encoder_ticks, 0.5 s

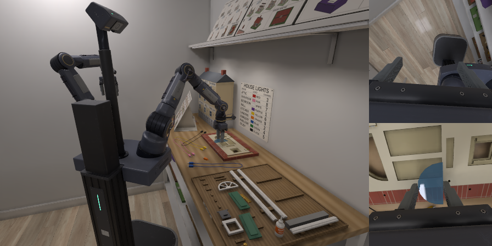R joints -5 43 -58 96 29 47 -3, 413 -458 940, 0 0 -100, -82 -58 0, 49. L joints -6 -9 -4 99 -21 90 2, 322 311 1230, 0 0 -100, 0 -100 0, 110. Torso joints 588. Base. Camera -807 -671 1471, 89 34 -32, 34 -94 -3
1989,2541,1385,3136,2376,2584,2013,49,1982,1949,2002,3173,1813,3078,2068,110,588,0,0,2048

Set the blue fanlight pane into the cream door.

2010,2678,1431,2881,2391,2705,2159,39,1982,1948,2002,3173,1813,3078,2068,110,588,0,0,2048
